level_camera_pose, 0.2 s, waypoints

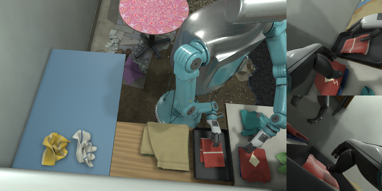R 455 1128 184, -4 61 -79, -4 -79 -61, 37, tips 15 21 124, 21 73 125, 4 72 125. L 625 1071 167, -6 100 -8, 62 9 78, 48, tips 15 -15 125, 21 -78 126, 4 -78 126. Base. Camera 1213, 2 92 40, 100 -2 0
R614782296496561421496421439037t500500500i500500500m500500500 L656768292494600492562509578048t500500500i500500500m500500500 B500500500

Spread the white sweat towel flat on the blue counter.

R614782298495563423496423437037m500501500 L656768292495600492561509579048i500499500
